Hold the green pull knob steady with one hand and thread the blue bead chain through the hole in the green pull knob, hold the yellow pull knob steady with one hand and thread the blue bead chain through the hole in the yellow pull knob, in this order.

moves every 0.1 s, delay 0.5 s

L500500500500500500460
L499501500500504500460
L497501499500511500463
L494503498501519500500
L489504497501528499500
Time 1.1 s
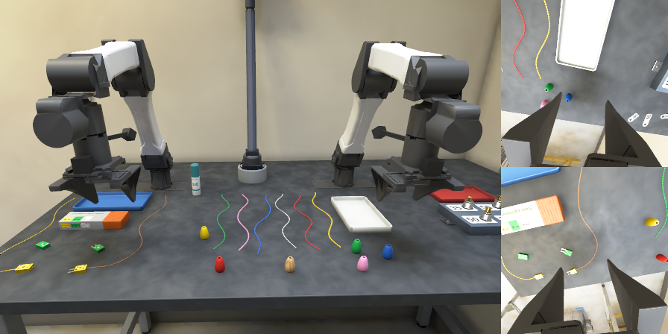C519 R429566389500600503600500502075 L578568391500600502600500501075

L486506495501535499500
L485506495501541499500
L485506495502542499500
L485507495502542498500
L484509494503540495500
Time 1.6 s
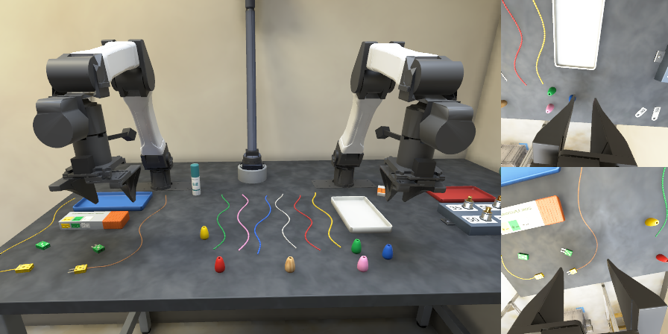C519 R429566389500600503600500502075 L576568390500600502599500483032

L484512494504539491500
L483515493505538486500
L482517492505538481500
L482517492505535478500
L484516493504532478500
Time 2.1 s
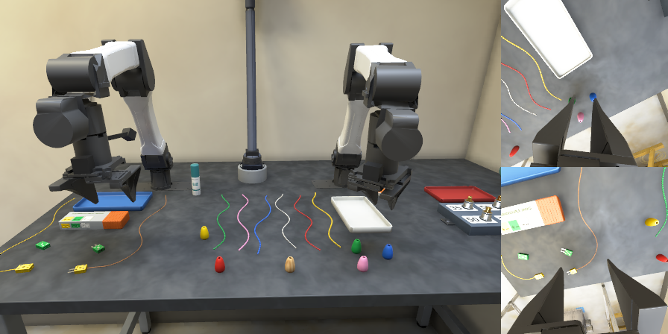C519 R429566389500600503600500502075 L569571388504600503566499425032

L487514494503526482500
L491511495503520486500
L493507497502513491500
L497504499
hold
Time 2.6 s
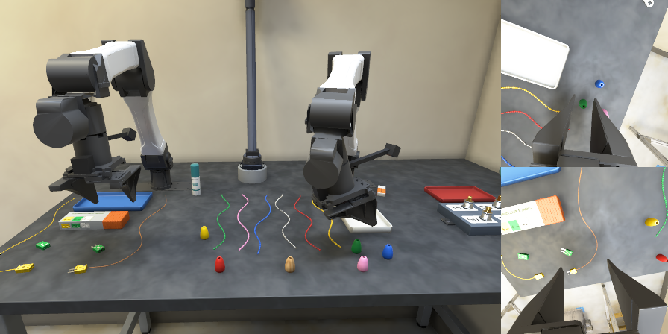C519 R429566389500600503600500502075 L560577384533594499509496400032

hold
L499508499
L498514498
L498519498
L498520499
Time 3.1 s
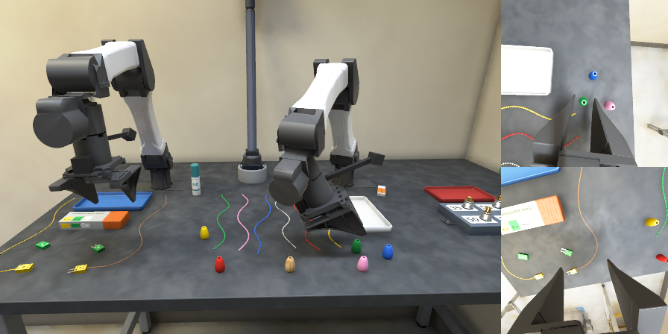C519 R429566389500600503600500502075 L556581382547588492485499401032

L498521499
L499519500
L500516500
L500513501
hold
hold
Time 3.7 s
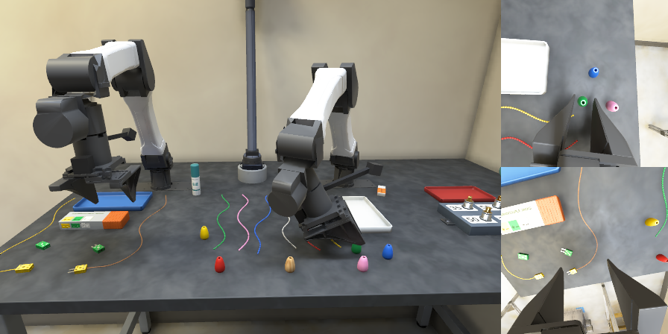C519 R429566389500600503600500502075 L556587382547588492485500401032

L501505502
L500506503501500499496
hold
L501506503501500500496
hold
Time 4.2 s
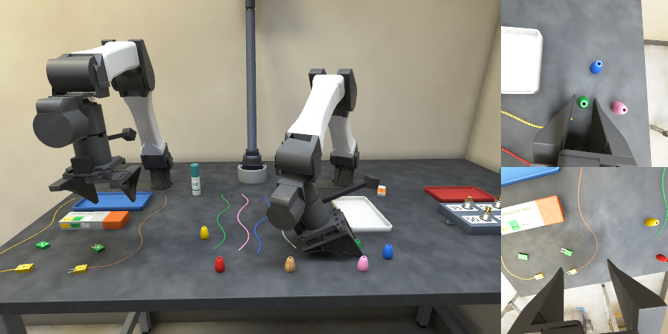C519 R429566389500600503600500502075 L555593381547588492484499401032

L499506504502500500496
hold
L501506503502500500496
hold
L499505503502500500496
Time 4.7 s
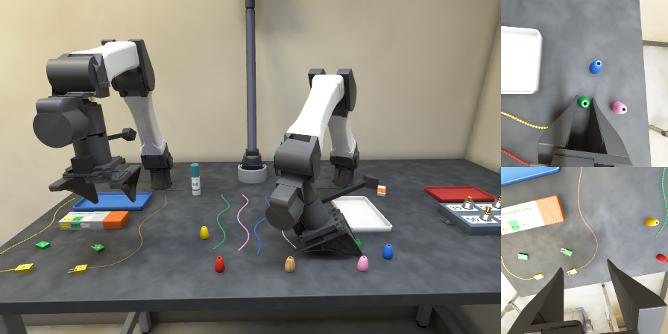C519 R429566389500600503600500502075 L556593381548587491484498401024

L499501504
L499495504
L499484502501498502500
L497474500499496504500
L493469499498489509500
R501500500500501500496 L492473500497480513500
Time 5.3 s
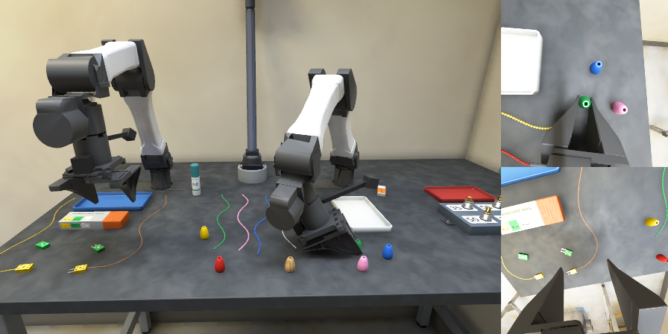C519 R429566389500600503600500502075 L556593381548587491484499401019

R510502503500503500500 L491479501497470519500
R520504507500507500496 L491487503497462522500
R536507513499512500500 L490492503496456521500
R547508516499516501496 L489494504495454517500
R557508520499519501500 L488494503494452512500
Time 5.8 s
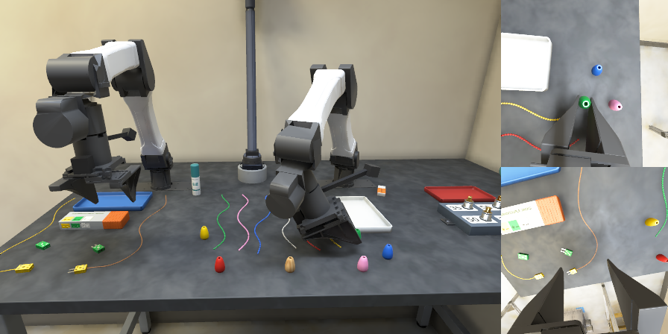C519 R429566389500600503600500502075 L555585383545589495490500400019

R562509521498520500496 L489494503495451508500
R562509524498521500500 L489493502495449505500
R559510525499520501496 L489492501496449503500
R559510526499519501500 L489491501496448501500
R560510525499517501496 L489491501498448501500
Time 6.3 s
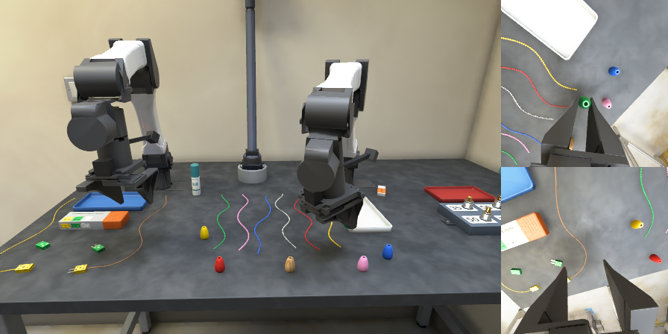C519 R442569393500600503599500487063 L550578383512599505552498415019

R555510522500513500500 L490493502500448501500
R549512518500508500496 L490495502503449502500
R547514517 L490496503507451505500
R546514516500501500496 L489496503510454508500
R543513516 L490497504514459514500
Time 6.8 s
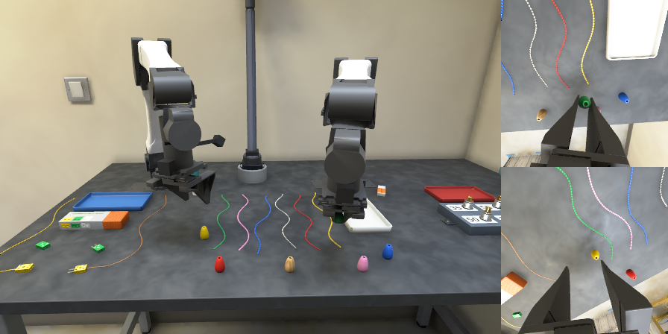C519 R472574404500600500589500455055 L545576385501600503599499484019

R539512514500500500496 L490497504518463520500
R531510511 L490496503520468525500
R523508508500500500496 L489495502519472529500
R513505505 L490496501519474530500
R506502501500500500496 L492497501518476528500
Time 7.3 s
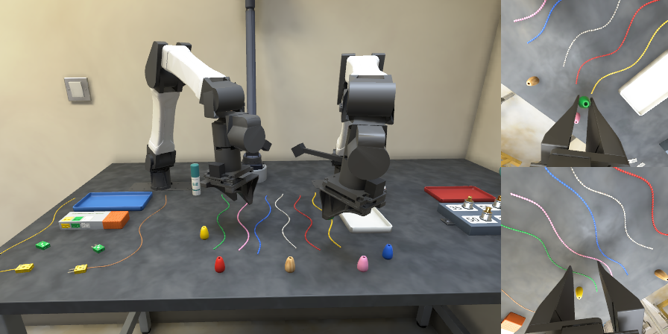C519 R496580413500600500583500444043 L539574386491599509577501564019

L494496500515481523500
R502501500500501500496 L496498500511487517500
R501501500 L498498500505493509500
R500501500500500501496 L499500500502497503500
hold
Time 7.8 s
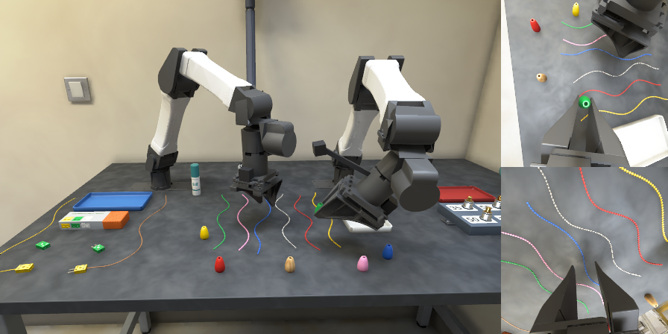C519 R509584418500600500583500444035 L534573387443579523533497594019

R501501500500500500500
hold
hold
R499506500
R497512500
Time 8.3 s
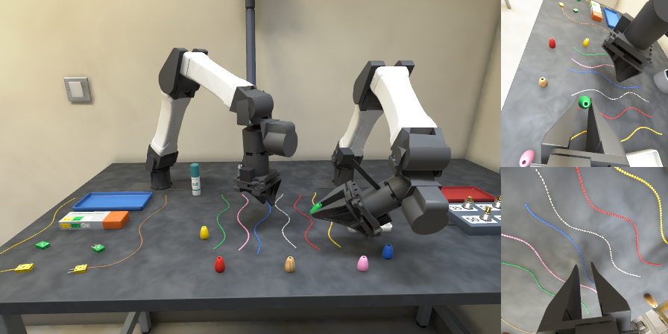C519 R510584418500600500583500444023 L532572388422560520516487598019

R495518501
R494521500
R495519499
R497516499
R499513499
R500511500
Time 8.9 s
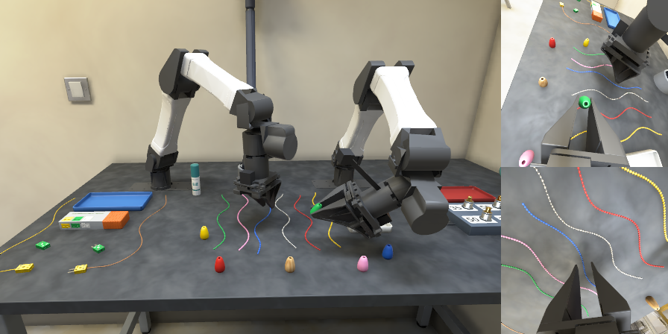C519 R509586418500600500583500444023 L532572387422560520516487598019

hold
hold
R499508499
R499509499500500501496
hold
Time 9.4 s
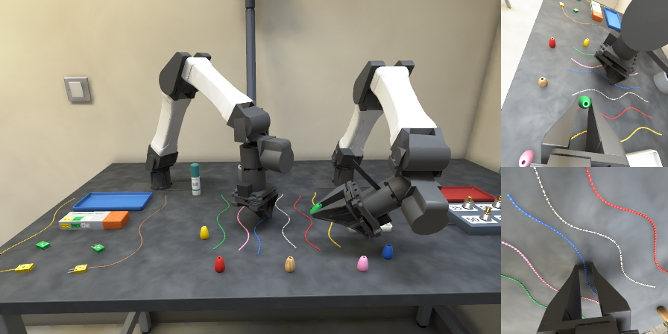C519 R508593417500600500583499444023 L532572387422560520516487598019

R500509498500500500496
hold
R501509498500500500496
hold
R502509498499500500497
hold
R501509496499501500497
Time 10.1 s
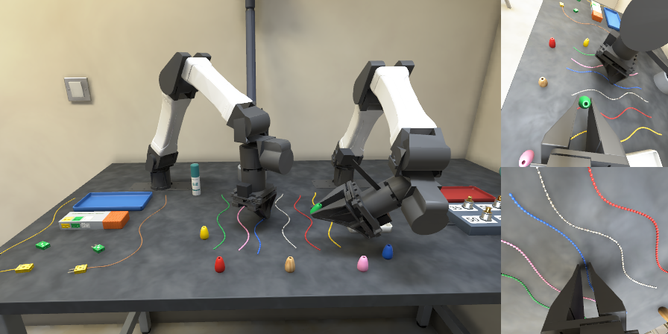C519 R508593418500600500583500444016 L532572387422560520516487598019

hold
R502508498499500500497
R502505497
R501500496499500499500
R501492496497498496500
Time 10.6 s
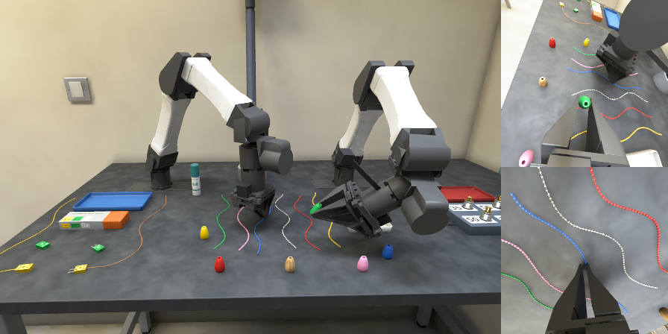C519 R507593418500600501583501444002 L532572387422560520516487598019

R501483492495496491500
R500476488492493484500
R500473485489490479500
R499474483487487475500
R499475482486486473500
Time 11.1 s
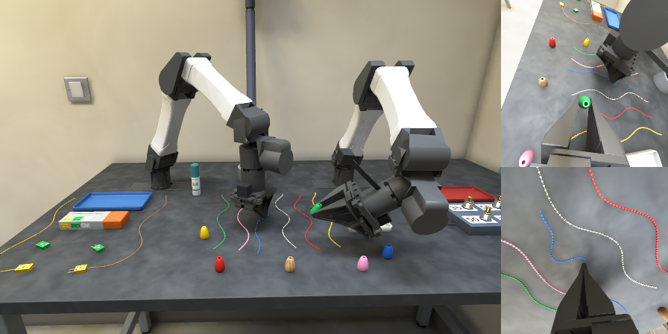C519 R508593418500600500583500445000 L532572387422560520516487598019

R498475482485485472500
R498473483485485471500
R498472483485485472500
R497472484486486472500
R497473487487488476500
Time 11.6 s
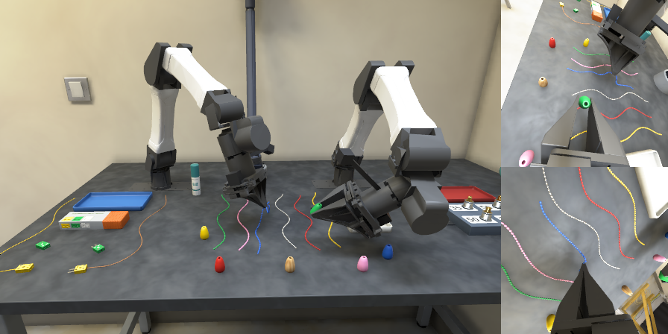C519 R508582411533593487585465461000 L532572387422560520516487598019

R496475489489489480500
R497477493493493487500
R498479497496496493500 L500499500
R499480499 L495497499500502501500
R500479499 L489495498500504501500
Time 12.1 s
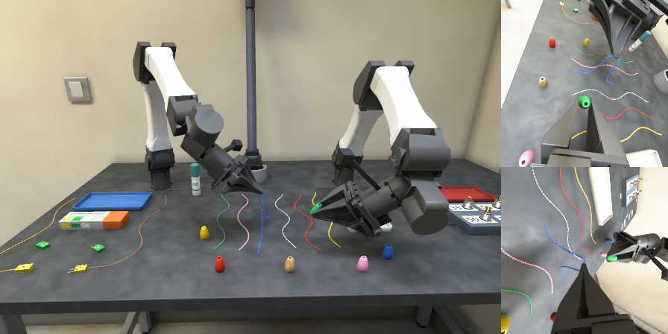C519 R507570402575563481563423493000 L532572387422560520516487598019

R500476499 L482492497500507500500
R500473499 L477490498500509500500
R500467499 L475491499500509500500
R500461499 L474493501501509500500
R499456500 L476495503501508500500
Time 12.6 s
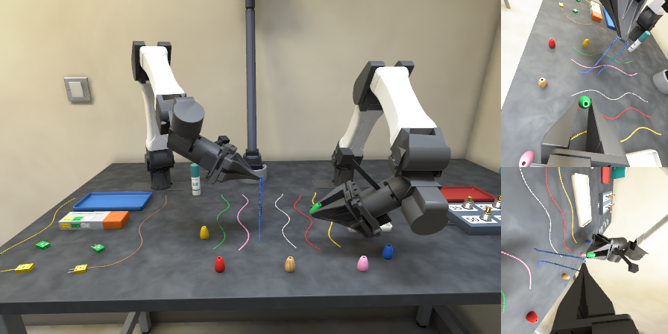C519 R506560400585549483551414505000 L531571387423559522517487598019

R499455500 L479496505501506500500
R500456501 L481498508
R500457501 L482500510
R498458500 L484500510
R499459500 L485498509
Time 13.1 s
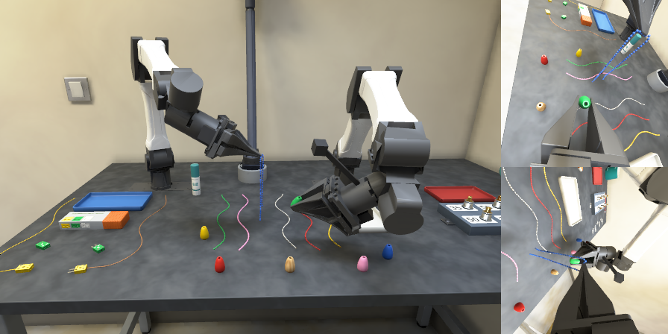C519 R506546400585549483550414505000 L520567387426559532531488594019

R500468500 L486496508
R500478500 L487497508
R500489499 L490497506
L492498504
hold
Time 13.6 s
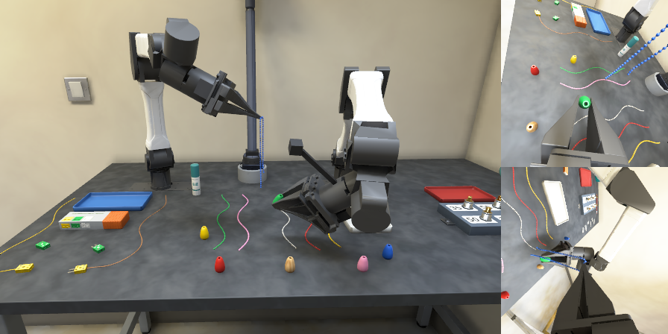C519 R506525400586549483550414505000 L511567391428559535534486593019

L498498502
hold
hold
hold
hold
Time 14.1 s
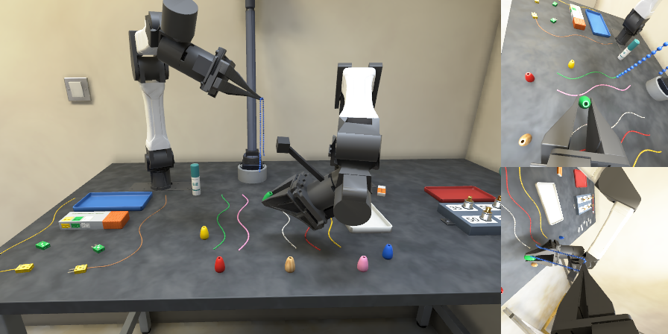C519 R506517400586549483550414505000 L506566393428559535534487593019

hold
hold
hold
hold
hold
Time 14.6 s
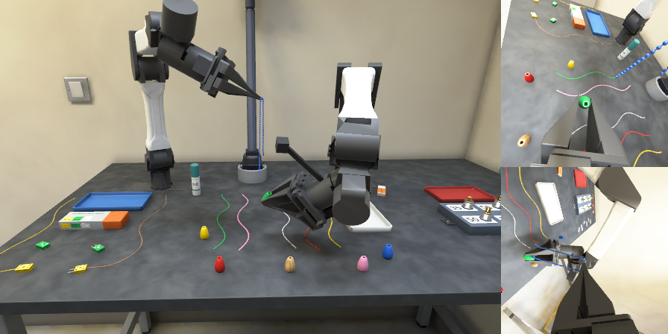C519 R506517400586549483550414505000 L506567393428559535534486593019

hold
hold
hold
hold
hold
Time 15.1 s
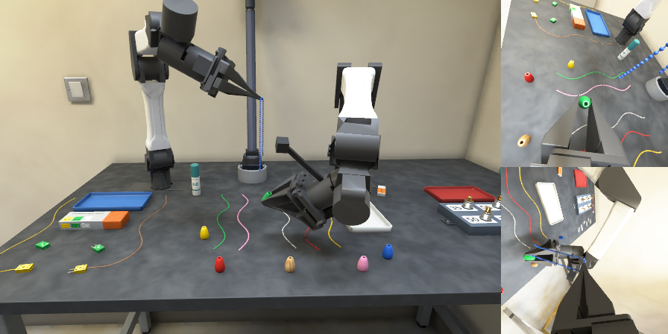C519 R506517400586549483550414505000 L506567393428559535534486593019

hold
hold
hold
hold
hold
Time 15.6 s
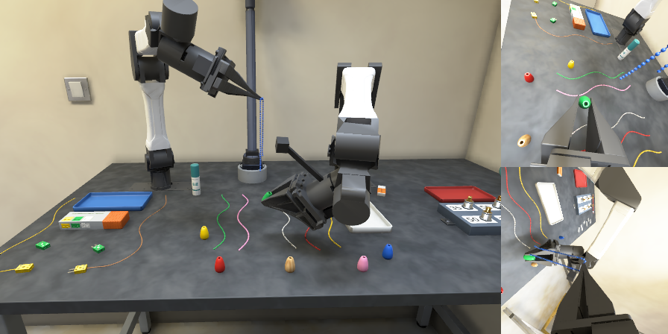C519 R506517400586549483550414505000 L506567393428559535534486593019

hold
hold
hold
hold
hold
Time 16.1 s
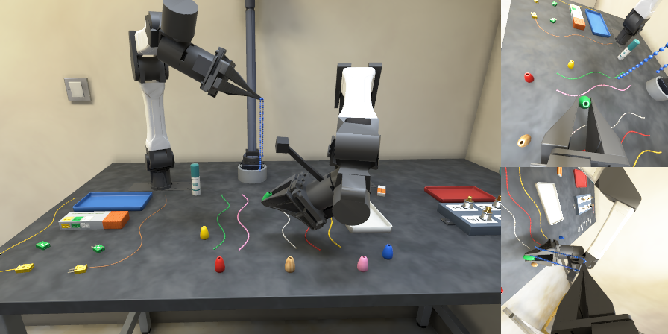C519 R506517400586549483550414505000 L506567393428559535534486593019

hold
hold
hold
hold
hold
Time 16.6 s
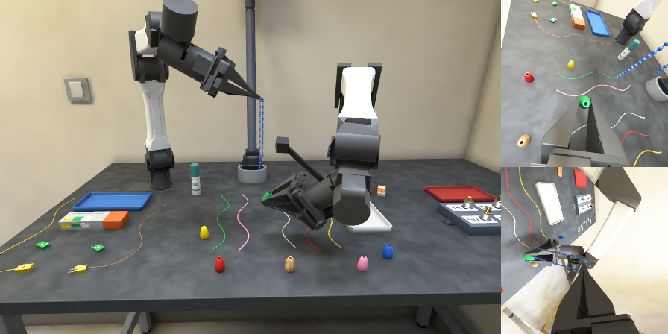C519 R506517400586549483550414505000 L506567393428559535534486593019

hold
hold
hold
hold
hold
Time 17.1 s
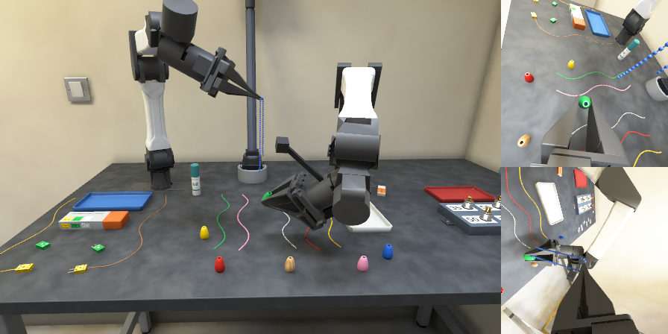C519 R506517400586549483550414505000 L506567393428559535534486593019

hold
hold
hold
hold
hold
